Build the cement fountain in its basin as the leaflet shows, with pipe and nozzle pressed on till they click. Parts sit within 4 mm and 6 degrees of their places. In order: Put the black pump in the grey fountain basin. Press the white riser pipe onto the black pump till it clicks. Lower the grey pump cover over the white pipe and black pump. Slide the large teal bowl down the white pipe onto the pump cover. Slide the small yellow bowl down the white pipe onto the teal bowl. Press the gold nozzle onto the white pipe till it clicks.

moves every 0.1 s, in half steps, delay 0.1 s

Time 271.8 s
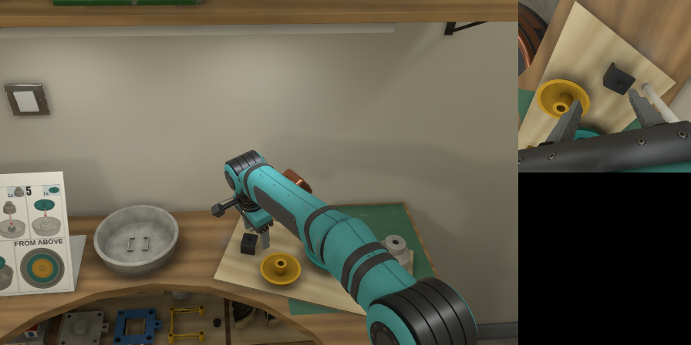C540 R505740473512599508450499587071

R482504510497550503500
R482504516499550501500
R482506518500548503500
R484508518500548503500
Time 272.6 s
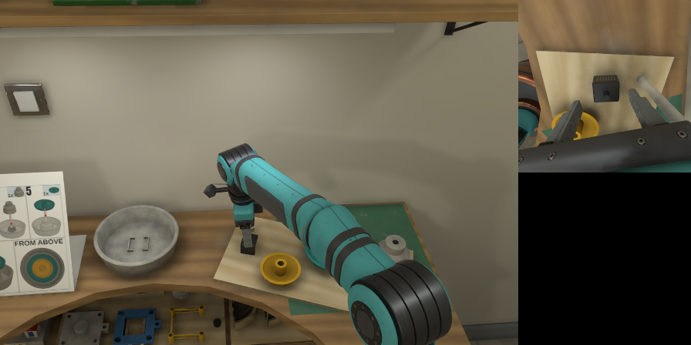C540 R500743478511599500503500600071

R497544503501528501500
R500552500
R500552497
R500536497
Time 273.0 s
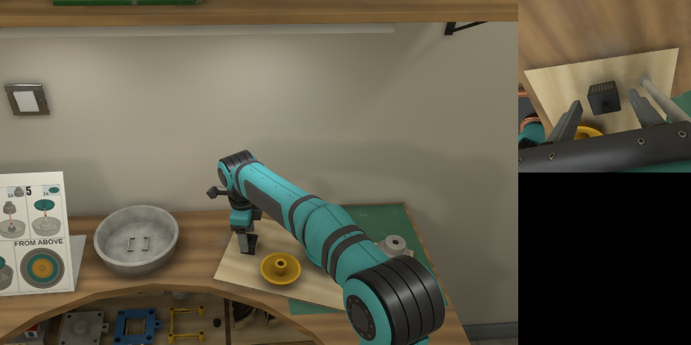C540 R499750479510599498519500598071

hold
hold
R501498499500500500460
R501498499500500500460
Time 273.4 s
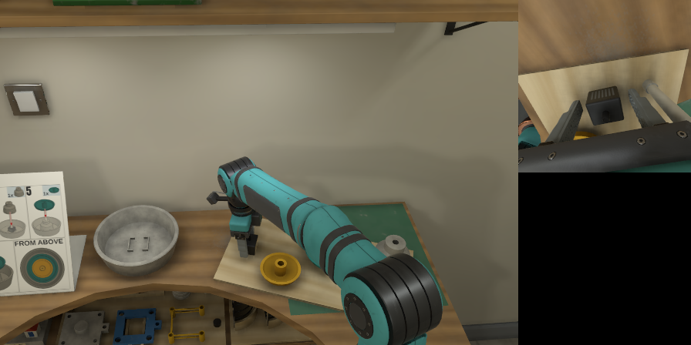C540 R499754479510599498519500598071

R501498499500500500460
R501496499500500500460
R500496497500500500490
R500496497500500500490
R500496497500500500490
hold
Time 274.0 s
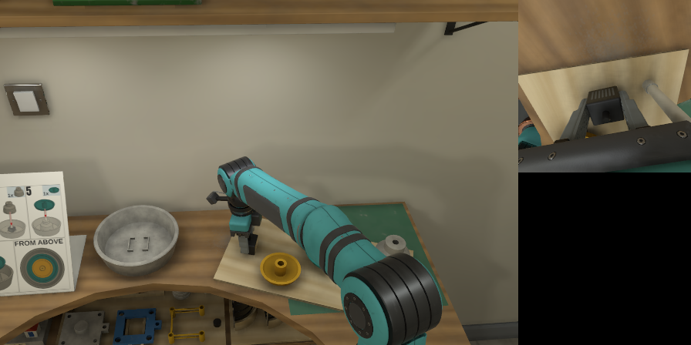C540 R499754479510599498519500598045

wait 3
R500478486501494501500
R497456472501488501500
R493434453503474500500
R487422442501462499500
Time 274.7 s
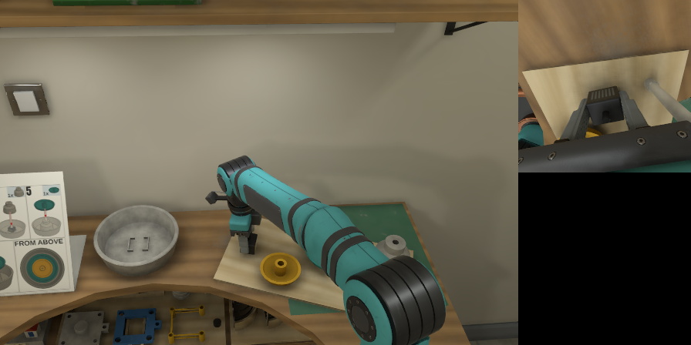C540 R498750477510600499515500599045

R483420432503454497500
R476422425503450497500
R466426421504450499500
R455430418503450500500
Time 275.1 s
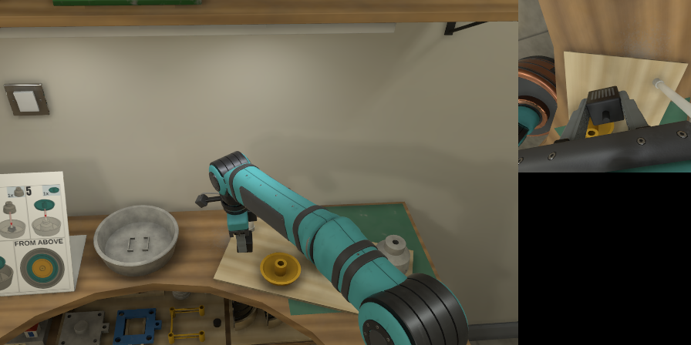C540 R495738466511599503490498600045

R442438422503450500500
R433448428503450500500
R423462441503450500500
R418474452503450500500
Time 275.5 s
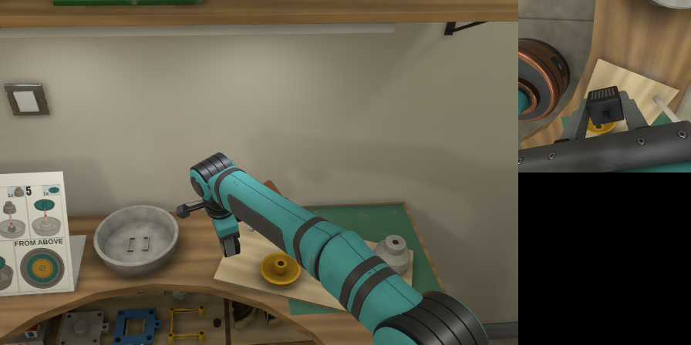C540 R486729455510599508463496593045

R412486469503448500500
R412494483504448501500
R409502500504450501500
R410506514503450503500
